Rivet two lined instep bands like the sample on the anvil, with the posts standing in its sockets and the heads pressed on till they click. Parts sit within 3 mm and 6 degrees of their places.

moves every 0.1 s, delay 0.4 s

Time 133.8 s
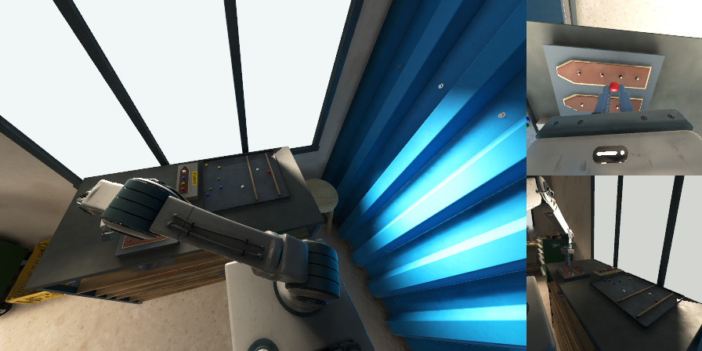C550 R370677316501600499408500460015e443578288

hold
R500500500
R501500500
hold
hold
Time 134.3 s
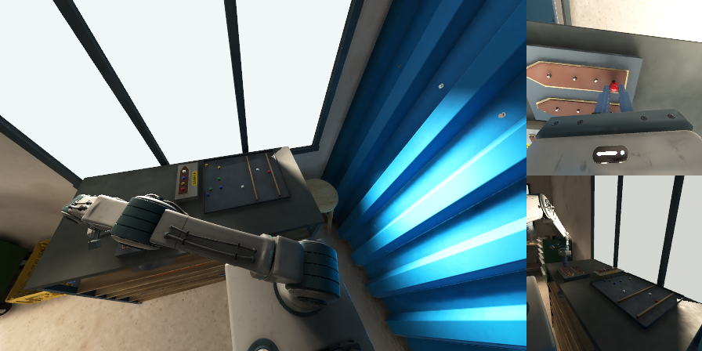C550 R361682312500600499409500458015e438590288

R500502500
R500505499
R500509499
R500510499
R501511500
R501513500
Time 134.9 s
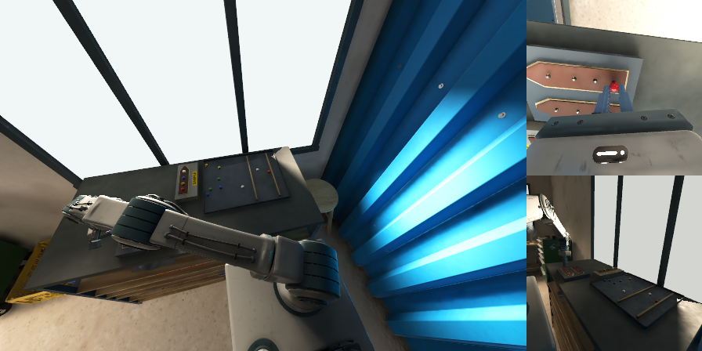C550 R361683312500600499409500458015e438591288

R500513500
R501511500
R500505500
R501501500
hold
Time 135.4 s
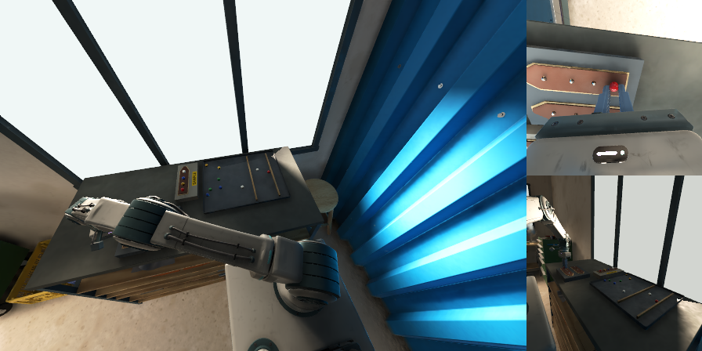C550 R360685312500600499409499458015e437592288

hold
R501501500500500500510
R500501500500500500508
hold
R501499501
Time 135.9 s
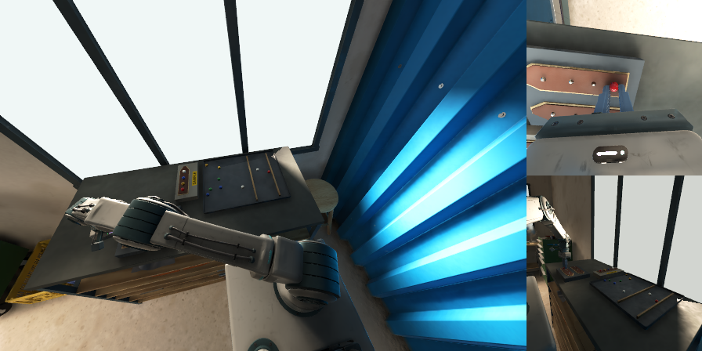C550 R360685312500600499409499458015e438592288

R501498501
R501493501
R501487502
R508482510
R516481522500500500503
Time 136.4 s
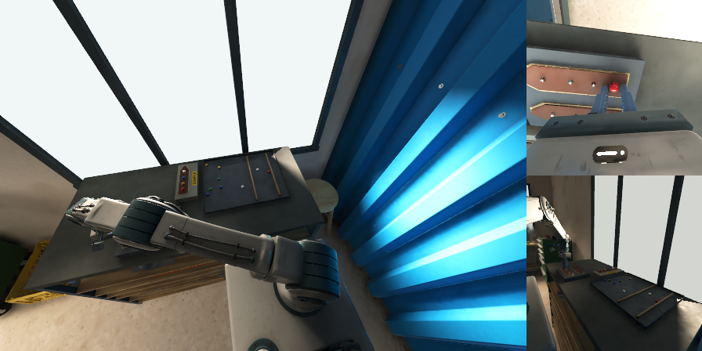C550 R361685312500600499409499458023e438592288

R524485535
R530491543e512480517
R533497547
R533499547
R533500547
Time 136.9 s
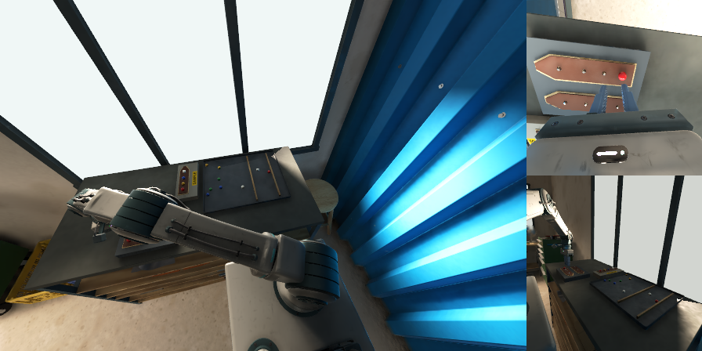C550 R364679317500600499409499458026e440586290

R533500547
R533500546
R533499547
R533499547
R533500547
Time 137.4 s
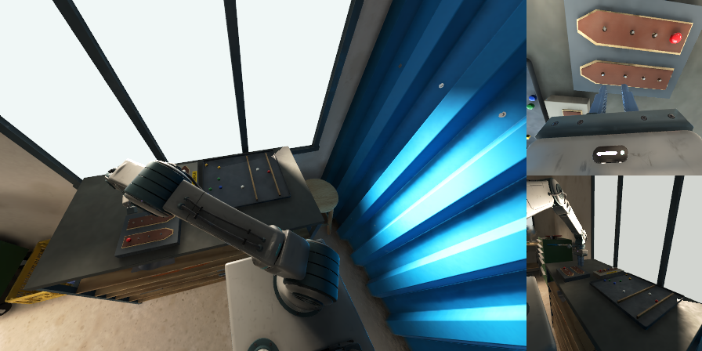C550 R381677342499600499409499458026e447577300

R533500547
R533500547
R533500547
R533500546
R533500547
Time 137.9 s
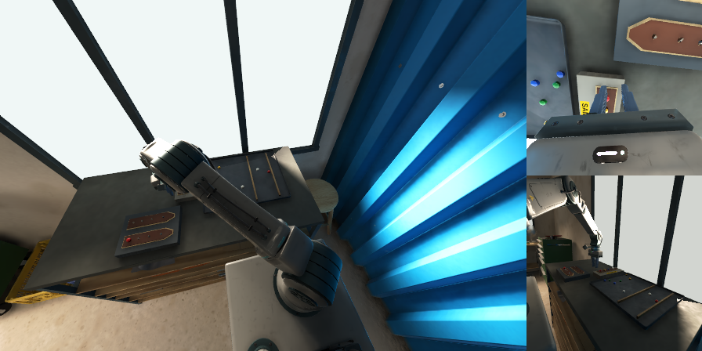C550 R398676366500600499409499458026e455575314

R534500547501500499500
R534500547
R533500547
R533505546
R531511545
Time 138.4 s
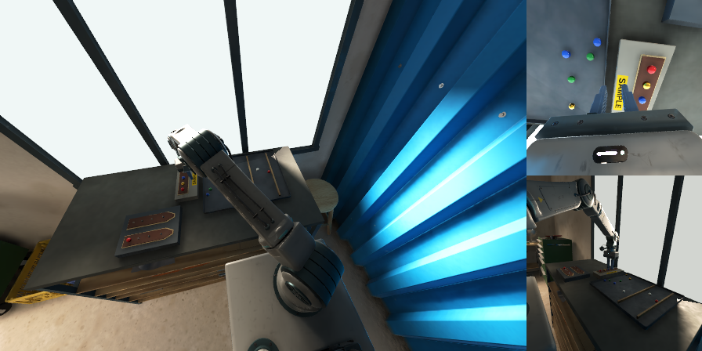C550 R414676391500600499409499458026e463578328

R525519537
R519525527
R510527514
R503524505
R499518500
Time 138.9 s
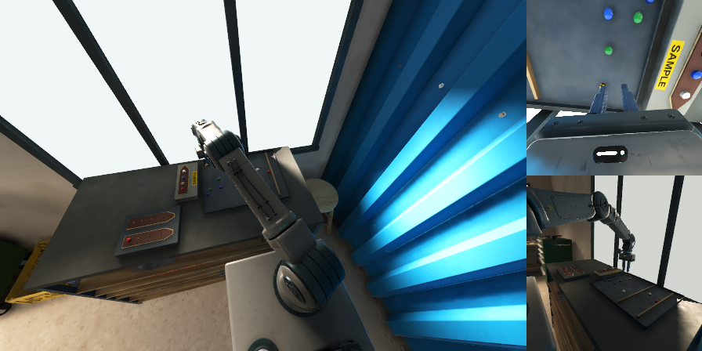C550 R431679415500600500409500458026e472589342

R500512499
R500507500
R500504500
R500502500
R501501500
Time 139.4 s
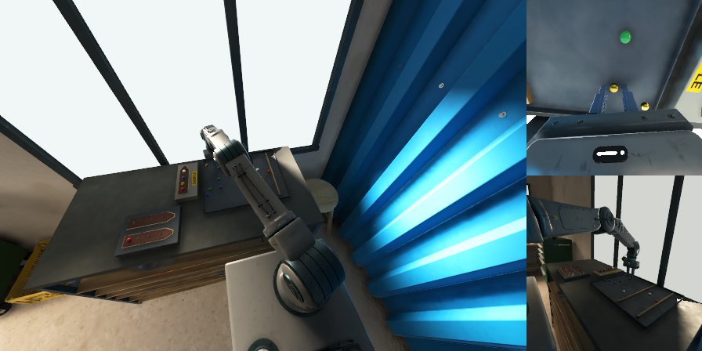C550 R434690420500600500409500458026e475601348

hold
hold
R500500500500500500474
hold
hold
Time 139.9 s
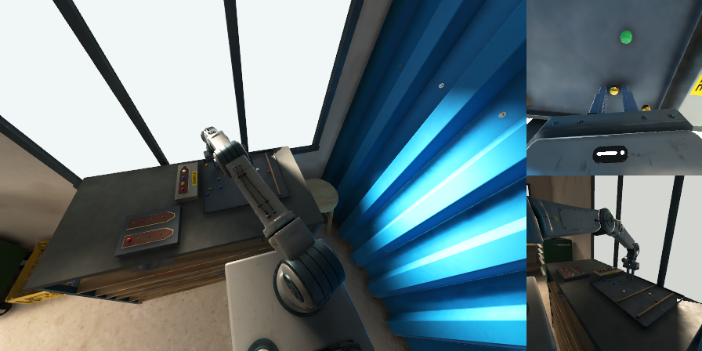C550 R434693420500600500409500458026e475603348

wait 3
R500494500
R499486499
R497475495
R493470488
R485469476
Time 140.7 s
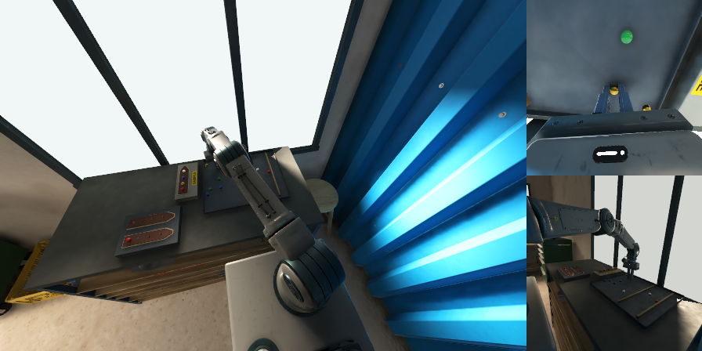C550 R434693420500600500409500458015e475603348

R479473466
R474482458500499500500e482466472
R473492455
R472498454
R472500454
